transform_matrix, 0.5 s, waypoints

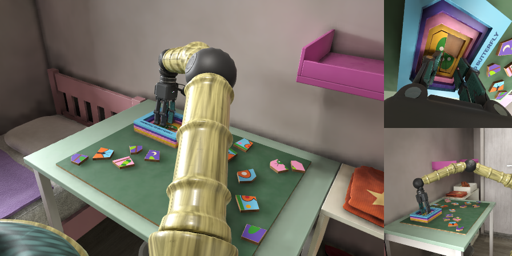R 959 -161 62, -17 11 -98, -83 53 20, 40. Camera -114 -228 619, 87 -4 -49, -3 -100 2
matrix: -0.540 -0.826 -0.165 0.959 -0.842 0.528 0.111 -0.161 -0.004 0.199 -0.980 0.062; gripper: 0.040

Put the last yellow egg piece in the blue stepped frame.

matrix: -0.701 -0.706 -0.100 0.935 -0.713 0.698 0.068 -0.254 0.022 0.119 -0.993 0.089; gripper: 0.054
